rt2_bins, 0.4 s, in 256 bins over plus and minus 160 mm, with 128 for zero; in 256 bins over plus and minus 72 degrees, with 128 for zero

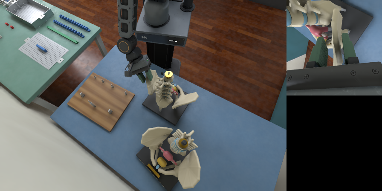R 466 35 245, 38 51 -77, 24 -86 -45, 31. Base. Camera 818 151 868, -38 -16 -91, -24 97 -7

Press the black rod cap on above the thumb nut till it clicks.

0 82 126 150 107 139 147 172 128 128 128
